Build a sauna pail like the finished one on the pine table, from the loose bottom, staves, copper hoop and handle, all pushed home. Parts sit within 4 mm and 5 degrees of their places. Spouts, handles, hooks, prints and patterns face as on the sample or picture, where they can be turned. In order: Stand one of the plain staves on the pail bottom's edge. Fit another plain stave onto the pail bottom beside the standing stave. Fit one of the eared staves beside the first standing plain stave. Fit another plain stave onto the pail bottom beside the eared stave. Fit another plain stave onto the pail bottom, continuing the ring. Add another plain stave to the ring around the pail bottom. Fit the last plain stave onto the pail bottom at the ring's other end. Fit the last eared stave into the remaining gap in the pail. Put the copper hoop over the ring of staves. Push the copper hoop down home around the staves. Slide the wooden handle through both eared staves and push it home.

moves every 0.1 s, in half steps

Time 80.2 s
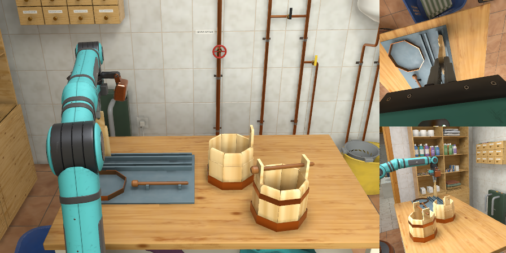C527 R416656578500600500502500600008

R552444481500524500500
R583458473500538500500
R616478462500552500500
R635488456500562500500
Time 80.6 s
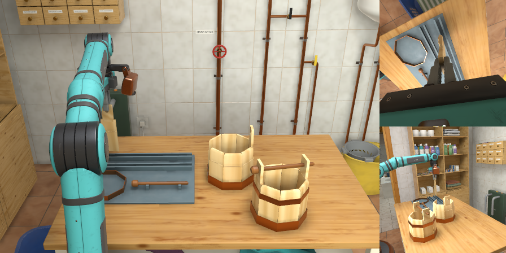C527 R428649574500600500521500598008

R647496450500568500500
R650498449500570500500
R651500450499570498500
R651500449499570498500
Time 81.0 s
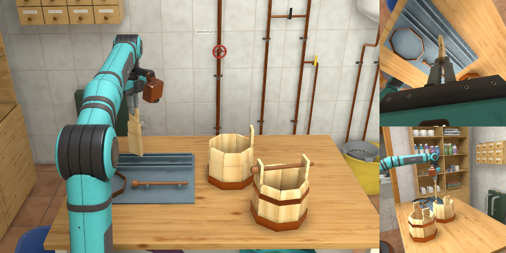C527 R453649566500600500559500581008

R651500452499570498500
R650500450500570500500
R650498451500570500500
R648498451498568499500
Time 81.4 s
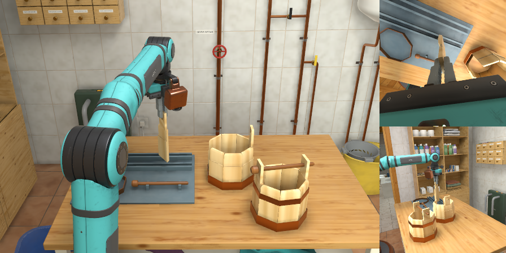C527 R479649558499600500587500549008

R639500452498564499500
R626500456498560499500
R604498464500550500500
R584498472500540500500
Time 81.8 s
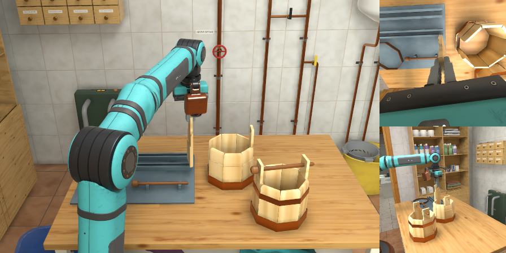C527 R502650550499600500599501514008

R557498480500528498500
R537498487500518498500
R518496493
R506496496500504500500
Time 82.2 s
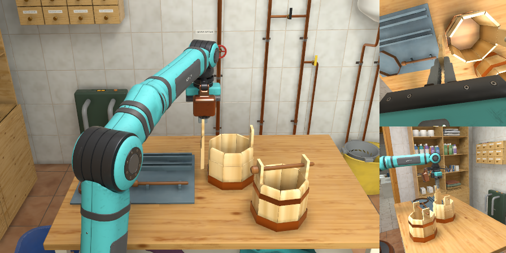C527 R511650548499600500600501501008

hold
hold
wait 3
R494496498
hold
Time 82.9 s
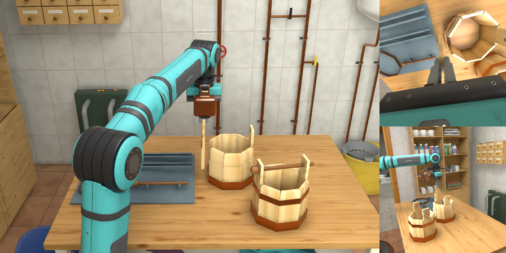C527 R511650548499600500600501500008

R494496498
R496498498
hold
hold
R512500500
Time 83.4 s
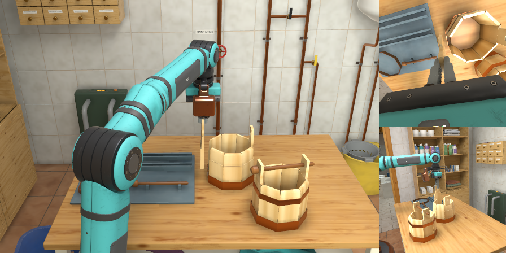C527 R510650548499600500600501500008

R526502500498498498500
R536506500
R536508500
R524512498
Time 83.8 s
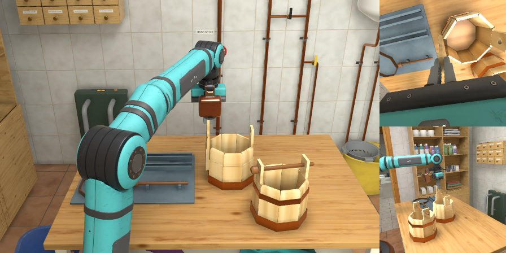C527 R516651548500600499600500501008

R512516498
R500526498
R498536498
R498544498
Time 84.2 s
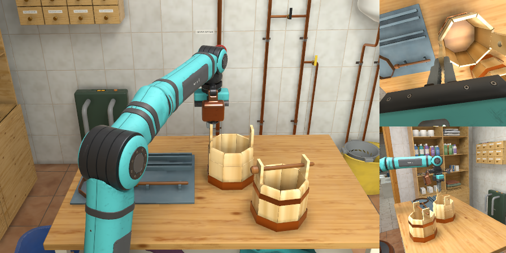C527 R517656548500600499600500501008

R498548498
R498548498
R498546500
R498532500
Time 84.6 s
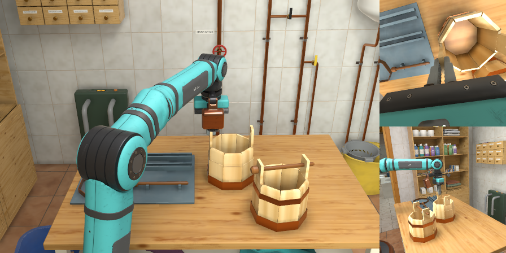C527 R517661548500600500600500501008

R500528500
R502516500498500502500
R506502500498500504500
R508490500498500506500
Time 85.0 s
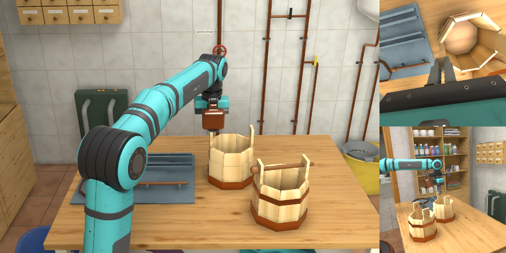C527 R518661548499600499600501501008

R506482500500500506500
R504480496
hold
R498488496
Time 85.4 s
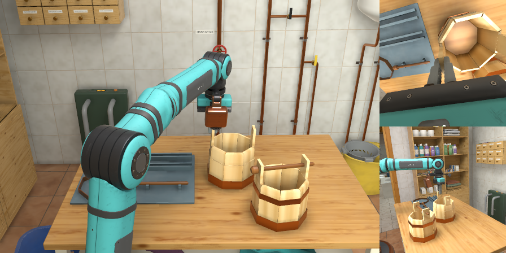C527 R519659548496600499600504501008

hold
hold
R494500498500500498500
R492506498500500496500
R490510498500500494500
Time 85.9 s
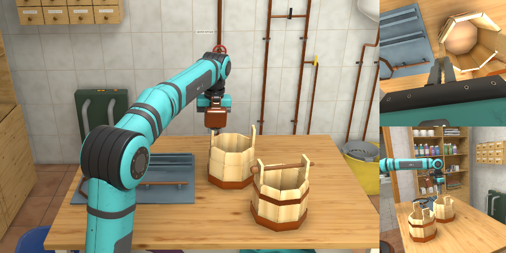C527 R518660548497600499600503501008

R490510498500500494527
R494506498
hold
hold
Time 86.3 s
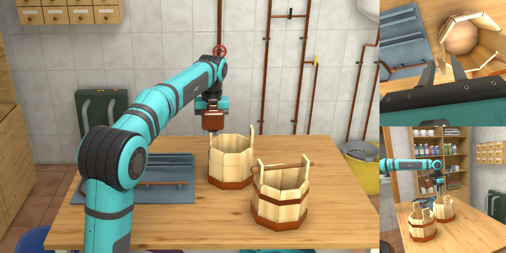C527 R518662548500600499600500501035

R496496500
R496482498
R496464498
R498428498
